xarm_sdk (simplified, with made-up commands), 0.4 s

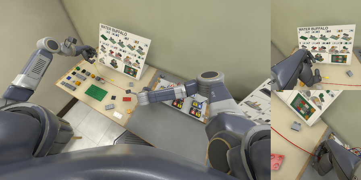R 426 -29 4, 0 0 -100, 97 -26 0, 0, tips 18 37 106, 20 52 108, 6 43 64, -10 41 57, -22 41 52. L 554 310 228, 0 -50 -86, -100 1 0, 12, tips 18 -28 106, 18 -67 108, 6 -43 74, -10 -40 66, -22 -39 59. Base. Camera 100 8 669, 49 5 -87, 9 -100 0
right.set_servo_cartesian([425.9, -29.5, 3.7, 179.9, -0.1, 75.0])
right.set_gripper_position(0)
right.move_thumb(18.0, 37.3, 105.8)
right.move_index(19.6, 52.5, 107.7)
right.move_middle(6.2, 43.3, 64.0)
right.move_ring(-9.7, 40.7, 57.0)
right.move_little(-21.5, 40.7, 52.1)
left.set_servo_cartesian([553.8, 309.5, 227.6, -179.9, -30.2, -90.4])
left.set_gripper_position(110)
left.move_thumb(17.5, -27.7, 106.3)
left.move_index(17.6, -66.7, 107.8)
left.move_middle(6.3, -43.5, 74.5)
left.move_ring(-9.9, -40.2, 65.9)
left.move_little(-21.6, -39.3, 59.3)
base.move(0.0, 0.0, 0.0)

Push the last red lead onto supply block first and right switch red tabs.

right.set_servo_cartesian([434.2, -14.3, 40.6, 180.2, -0.9, 75.9])
right.move_thumb(18.3, 41.3, 103.8)
right.move_index(19.6, 48.8, 105.2)
right.move_middle(6.2, 45.0, 62.5)
right.move_ring(-10.2, 42.4, 56.0)
right.move_little(-21.3, 41.2, 51.8)
left.set_servo_cartesian([553.1, 309.8, 224.8, -180.0, -30.1, -90.3])
left.set_gripper_position(108)
left.move_thumb(17.6, -27.4, 106.4)
left.move_index(17.8, -66.7, 107.7)
left.move_middle(6.3, -43.5, 74.6)
left.move_ring(-9.9, -40.2, 65.7)
left.move_little(-21.2, -39.2, 58.6)
base.move(-0.2, -0.2, 0.0)
